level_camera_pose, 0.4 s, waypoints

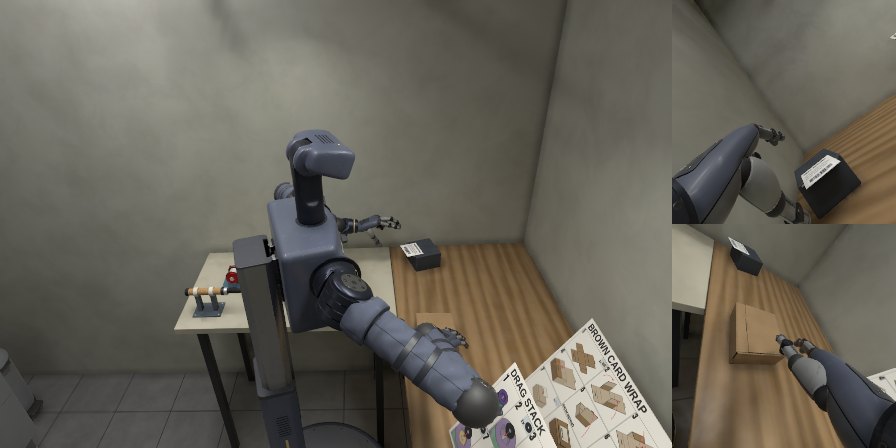R 245 1084 969, 4 100 4, 64 -5 77, 30, tips 65 97 78, 26 140 100, 4 145 110, -17 137 105, -41 110 97. L 155 1053 1608, 77 64 -3, -64 77 2, 96, tips 15 12 123, 24 -105 124, 6 -106 125, -9 -40 66, -21 -39 60. Base. Camera 1192, -3 52 85, 100 6 0
R561771492504600504564495577030t500500500i500500500m500500500r500500500l500500500 L539763652577564497436577502096t500500500i500500500m500500500r500500500l500500500 B500500500

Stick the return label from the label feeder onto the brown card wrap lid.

R561771492505600505565493576030t491506497i500504497m500508493r500508492l501512489
